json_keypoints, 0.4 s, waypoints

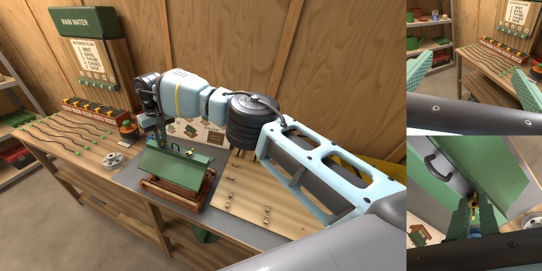R 572 -1 215, -1 0 -100, -37 93 0, 14. L 285 556 436, 98 19 -9, 17 -97 -17, 110. Base. Head -16 38. Camera 97 -24 593, 76 -22 -62, -28 -96 0
{"right": {"points": [573.4, -0.7, 335.1, 578.7, -16.6, 215.1, 566.3, 14.8, 215.1]}, "left": {"points": [167.7, 533.7, 446.3, 296.2, 492.9, 424.9, 274.1, 619.2, 446.4]}, "base": [0.0, 0.0, 0.000], "head": [-0.286, 0.664]}

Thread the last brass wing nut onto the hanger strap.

{"right": {"points": [573.5, -0.4, 330.3, 576.2, -10.1, 210.3, 568.8, 8.7, 210.3]}, "left": {"points": [167.5, 533.8, 446.4, 296.0, 493.0, 425.1, 273.9, 619.3, 446.6]}, "base": [0.1, 0.1, 0.000]}
